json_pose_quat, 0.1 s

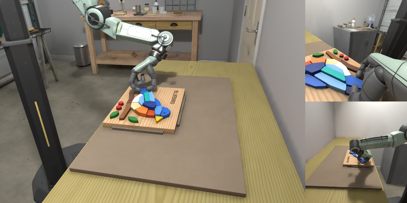R 320 -454 47, -18 -42 -89, -95 32 4, 14, tips 22 33 129, 23 77 131, 8 54 76, -13 51 67. Base. Camera -87 -1335 509, 40 79 -47, 88 -47 -4
{"arm": {"position": [0.320, -0.454, 0.047], "rotation": [0.202, 0.570, -0.788, 0.119], "gripper": 0.014, "thumb": [0.022, 0.033, 0.129], "index": [0.023, 0.077, 0.131], "middle": [0.008, 0.054, 0.076], "ring": [-0.013, 0.051, 0.067]}, "base": [0.000, 0.000, 0.000]}

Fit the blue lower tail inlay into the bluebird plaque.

{"arm": {"position": [0.320, -0.453, 0.047], "gripper": 0.018, "thumb": [0.023, 0.030, 0.129], "index": [0.023, 0.080, 0.131], "middle": [0.008, 0.053, 0.082], "ring": [-0.013, 0.050, 0.072]}}
